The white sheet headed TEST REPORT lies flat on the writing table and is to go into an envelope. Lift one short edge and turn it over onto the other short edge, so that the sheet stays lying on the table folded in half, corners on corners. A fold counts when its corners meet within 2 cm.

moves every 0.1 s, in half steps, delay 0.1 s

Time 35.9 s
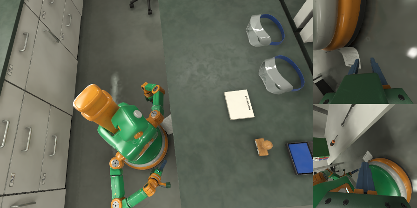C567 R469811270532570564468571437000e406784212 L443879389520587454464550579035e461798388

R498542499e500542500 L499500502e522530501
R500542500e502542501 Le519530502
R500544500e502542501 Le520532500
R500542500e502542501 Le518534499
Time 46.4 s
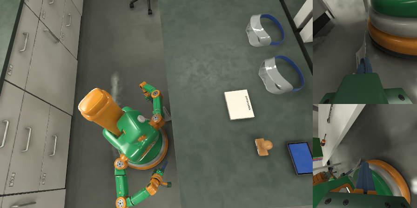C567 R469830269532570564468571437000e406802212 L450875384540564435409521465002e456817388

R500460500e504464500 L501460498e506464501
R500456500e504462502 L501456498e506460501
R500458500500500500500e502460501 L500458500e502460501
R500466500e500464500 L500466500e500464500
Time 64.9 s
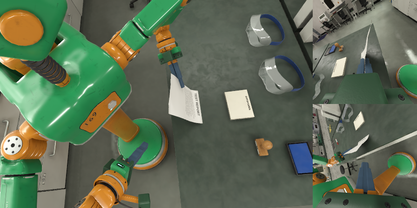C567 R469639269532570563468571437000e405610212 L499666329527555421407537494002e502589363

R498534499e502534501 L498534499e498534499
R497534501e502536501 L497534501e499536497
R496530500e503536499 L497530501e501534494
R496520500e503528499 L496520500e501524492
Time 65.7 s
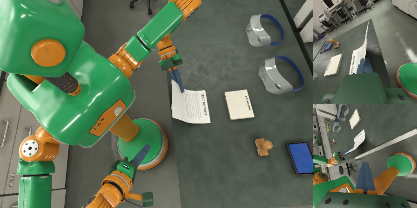C567 R470649269532570564468571437000e406621212 L499676329527555421407537494002e502599362

R516508507503502499500 L496502500499500506500
R540516514506502496500 L491502500500500515500
R566528523511504494500 L487504501499500526500
R582536532513506490500 L485504500499500532500
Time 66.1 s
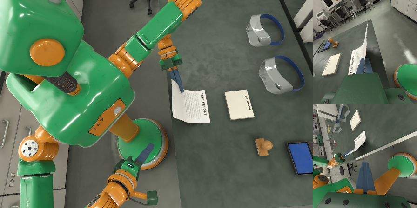C567 R472650270533569564468572438000e409623213 L498676329526555421406534493002e503599361

R587542541513508490500 L487504499498500530500
R584542547512508492500 L489502500496500523500
R578546550510506493500 L491502500
R571550556508506493500 L493500501500500504500
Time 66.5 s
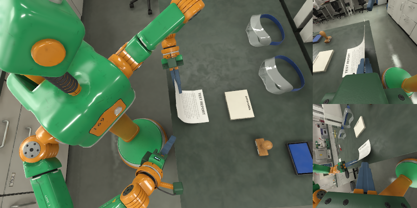C567 R491659279538561569470579447000e422631218 L496677329513559420401512493002e504598358

R564552562
R557554567
R551556573 L498500499
R543558576501502498500
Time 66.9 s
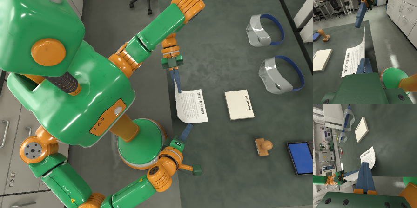C567 R506670291541557571471582450000e435638229 L495677329512559420401510493002e504597358

R538564572
R532568560
R519554535
R505534513
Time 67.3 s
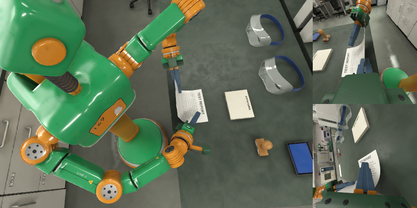C567 R514684306541557571471582451000e443644244 L496677329512559420401510493002e504597358

R500522500
R498518499
R498510499500502500500
hold
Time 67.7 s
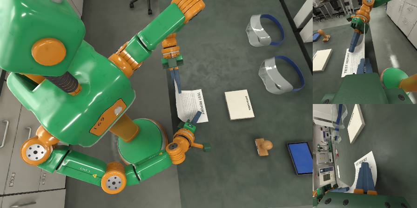C567 R515689308541557571471582451000e443646248 L496677329512559420401510493002e504597358

hold
hold
L496500498500500491500
L495500498501500483500
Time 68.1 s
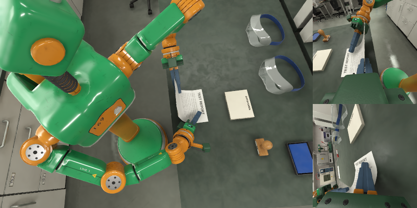C567 R515689308542556571471583452000e443646248 L496677329512559420401511493002e504597358

L494502499503500475500
L492504499503502469500
L492504499504502467500
L492504499505500465500
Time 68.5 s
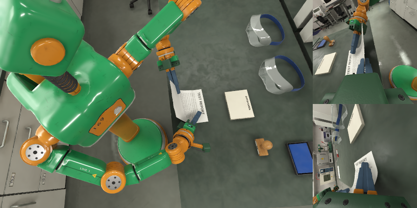C567 R515689308542556571471583452000e443646248 L494677329524557421405530493002e503600362

L492506499506500463500
L492506499506502463500
L492508499507502466500
L493508497507502464500
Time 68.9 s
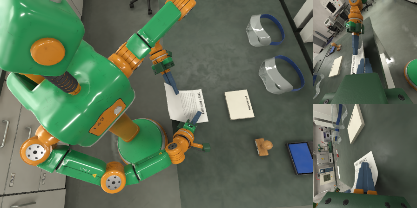C567 R515689308542556571471583451000e443646248 L493679329538552423416554495002e500606370

L493508497507502464500
L492510499509502465500
L492512499509502465500
L494512499509502465500
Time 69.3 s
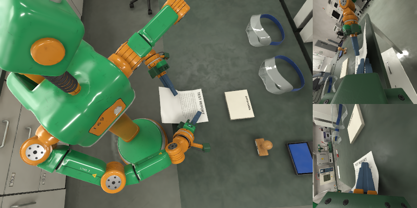C567 R515689308542557571471582451000e443646248 L492681329550545425433574500002e496616376

L494512499509504465500
L494512499509504465500
L495510498509504471500
L496506498506502481500
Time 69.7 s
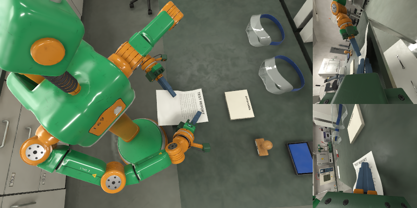C567 R515689308542557571471582451000e443646248 L491683329557536426452587506002e491626379

L496504498502502490500
L498502499502500496500
hold
L498500499500500500500
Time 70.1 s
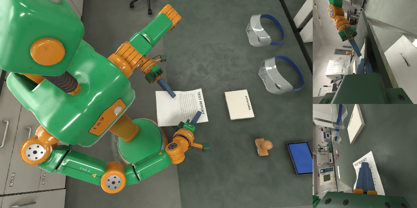C567 R515689308542557571471582451000e443646248 L491684328560533427460591509002e489629380

hold
hold
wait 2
L498500499500500500517
hold
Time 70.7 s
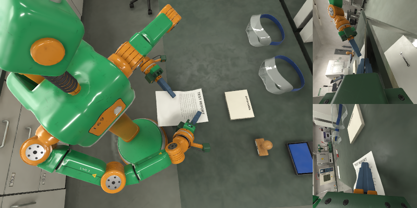C567 R515689308542557571471583451000e443646248 L490684328560533427460591509002e489629380

hold
hold
L496498500501502498500
L491496500501506494500
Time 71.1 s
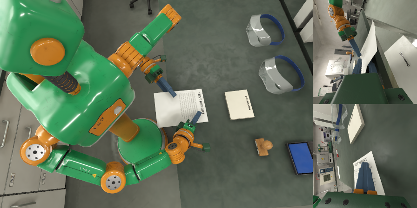C567 R515689308542557571471583451000e443646248 L490684328559533427460591509019e489629380

L483496499500512489507
L474500495498520484500
L468504492497526481500
L464508493497528481500
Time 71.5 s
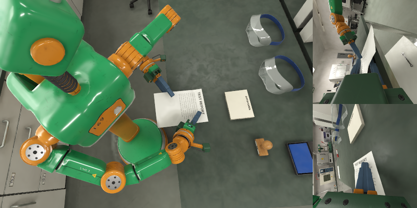C567 R515689308542556571471583451000e443646248 L487684328555529422467594512026e489630380

L462512492498528484500
L460516491500528485500
L462518492503528488500
L470516493502522490500
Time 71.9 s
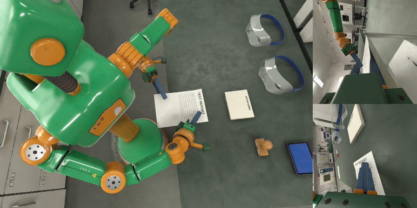C567 R515689308542557571471582451000e443646248 L481685327543522412480597515026e486634380

L482510496502516495500
L492504499
hold
hold
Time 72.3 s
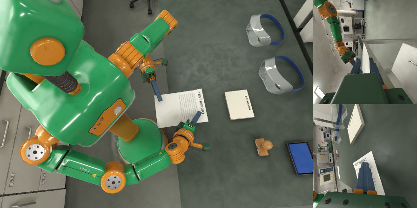C567 R515689308542557571471582451000e443646248 L476688326531521407488598518026e486635380

hold
L498500499500500500474
hold
hold
hold
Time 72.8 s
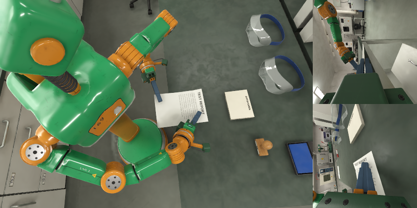C567 R515689308542557571471583451000e443646248 L475688326531521407488598518002e486635380

hold
L500496500498498505500
L503492499496498514500
L504484500494496524500
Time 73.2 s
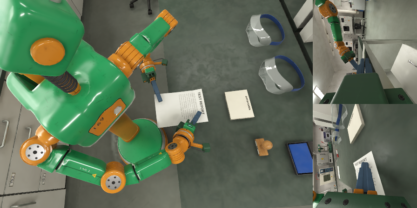C567 R515689308542557571471582451000e443646248 L476688326531521407486597518002e486635380

L504480500491494531500
L506476501488494536500
L506476501488494536500
L508474501488496536500
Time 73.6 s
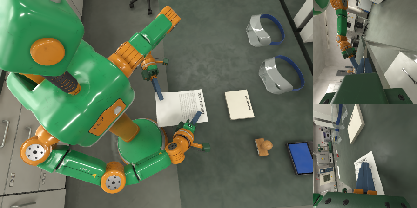C567 R515689308542556571471583451000e443646248 L477684326530522407465593511002e489630380

L508474501488496536500
L509474500490496537500
L509476500491496535500
L511476500489496534500
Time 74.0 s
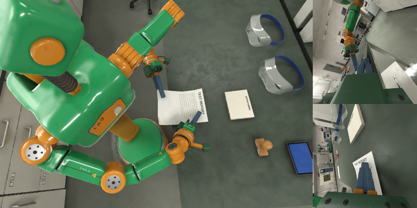C567 R515689308542556571471583452000e443646248 L479678326526523406439579503002e492624379

L513476501488496536500
L514476502490498537500
L516474503491498535500
L516476503491498535500
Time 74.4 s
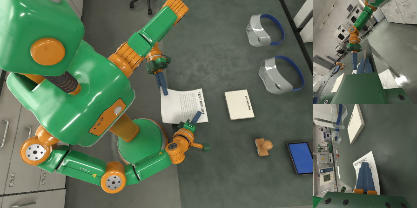C567 R515689308542556571471583452000e443646248 L482673326522523405420560496002e495618377

L517480501490498537500
L519482502490498537500
L519482502492498538500
L518484504493498536500
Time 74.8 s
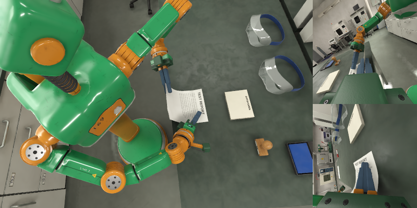C567 R515689308542556571471583452000e443646248 L487668327517522404407536492002e498612374

L519484502493498536500
L519488502494498537500
L521490503494500539500
L521494503494500539500
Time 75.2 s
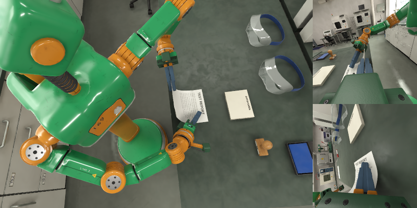C567 R515689308542556571471583452000e443646248 L490666327512522403401513490002e499607371

L519498502496498538500
L519500502496498538500
L521502503496500538500
L521502503496500538500
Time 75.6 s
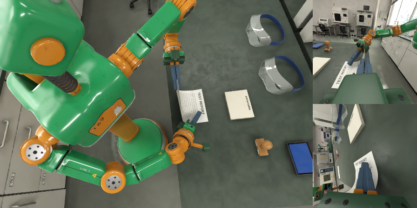C567 R515689308542556571471583452000e443646248 L495665328505521402402481490002e500606369

L519504502496498538500
L519504502498498539500
L519504502498498539500
L519506502497498536500
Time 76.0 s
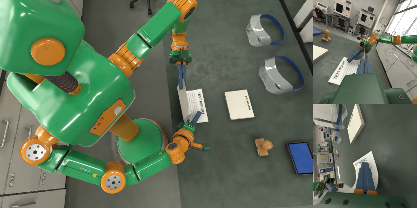C567 R515689308542557571471583452000e443646248 L500666328500520402412454491002e501607369

L517508501497498536500
L517508501498500539500e504518500
L519510502500498539500
L517512501501498538500
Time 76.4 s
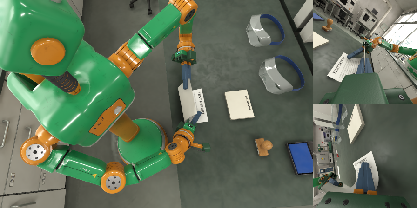C567 R515689308542556571471583452000e443647248 L504667328495517402428432492002e501610369

L517514501501498538500
L516514503501498538500
L516514503503496538500
L514514502503496538500
